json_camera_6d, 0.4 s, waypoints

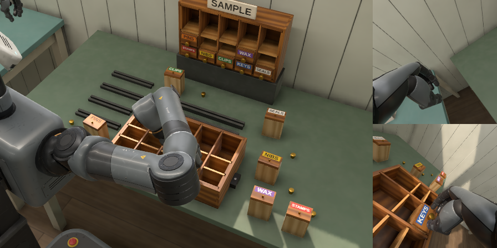R 1 116 1290, 4 69 72, 90 29 -33, 28, tips 17 24 124, 25 68 125, 6 69 124, -13 41 64. L -660 -417 1616, 0 68 73, -34 69 -64, 20, tips 17 -29 124, 25 -65 125, 6 -65 124, -13 -40 66. Base. Camera 1164, 0 -68 -73
{"right": {"position": [0.001, 0.116, 1.290], "rotation": [0.437, -0.658, 0.613, 0.899, 0.291, -0.328], "gripper": 0.028, "thumb": [0.017, 0.024, 0.124], "index": [0.025, 0.068, 0.125], "middle": [0.006, 0.069, 0.124], "ring": [-0.013, 0.041, 0.064]}, "left": {"position": [-0.660, -0.417, 1.616], "rotation": [0.941, 0.247, -0.233, -0.339, 0.691, -0.638], "gripper": 0.020, "thumb": [0.017, -0.029, 0.124], "index": [0.025, -0.065, 0.125], "middle": [0.006, -0.065, 0.124], "ring": [-0.013, -0.040, 0.066]}, "base": [0.000, 0.000, 0.000]}

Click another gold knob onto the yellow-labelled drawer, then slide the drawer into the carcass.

{"right": {"position": [0.135, 0.065, 1.301], "rotation": [0.354, -0.683, 0.639, 0.935, 0.246, -0.255], "gripper": 0.030, "thumb": [0.017, 0.023, 0.124], "index": [0.025, 0.070, 0.125], "middle": [0.006, 0.070, 0.124], "ring": [-0.013, 0.040, 0.067]}, "left": {"position": [-0.660, -0.417, 1.615], "rotation": [0.941, 0.247, -0.233, -0.339, 0.692, -0.638], "gripper": 0.020, "thumb": [0.017, -0.028, 0.124], "index": [0.025, -0.066, 0.125], "middle": [0.006, -0.065, 0.124], "ring": [-0.013, -0.041, 0.066]}, "base": [0.000, 0.000, 0.000]}
